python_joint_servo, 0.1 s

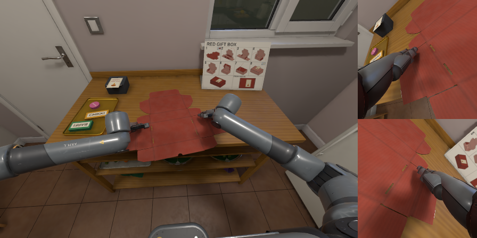R joints 27 50 -38 111 37 -76 45, 567 -200 859, -17 -2 -99, 98 9 -17, 28, tips 58 103 74, 33 143 97, 6 152 102, -22 145 97. L joints 49 69 -73 126 39 -73 91, 509 177 859, -17 -4 -99, -96 -23 17, 28, tips 58 -103 74, 33 -143 96, 6 -152 102, -22 -144 97. Torso joints 650. Base. Head -4 47. Camera 130 -6 1405, 68 -5 -73, -7 -100 0
right.servo_j([0.463, 0.880, -0.671, 1.944, 0.650, -1.324, 0.780])
right.gripper.move(0.028)
right.move_thumb(0.058, 0.103, 0.074)
right.move_index(0.033, 0.143, 0.097)
right.move_middle(0.006, 0.152, 0.102)
right.move_ring(-0.022, 0.145, 0.097)
left.servo_j([0.858, 1.208, -1.281, 2.195, 0.673, -1.275, 1.582])
left.gripper.move(0.028)
left.move_thumb(0.058, -0.103, 0.074)
left.move_index(0.033, -0.143, 0.096)
left.move_middle(0.006, -0.152, 0.102)
left.move_ring(-0.022, -0.144, 0.097)
torso.move(0.650)
base.move(0.000, 0.000, 0.000)
head.move(-0.071, 0.821)

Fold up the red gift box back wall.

right.servo_j([0.411, 0.884, -0.675, 2.034, 0.598, -1.376, 0.870])
right.gripper.move(0.027)
right.move_middle(0.006, 0.151, 0.104)
left.servo_j([0.831, 1.274, -1.277, 2.234, 0.676, -1.224, 1.533])
left.gripper.move(0.027)
left.move_middle(0.006, -0.150, 0.105)
left.move_ring(-0.021, -0.144, 0.097)
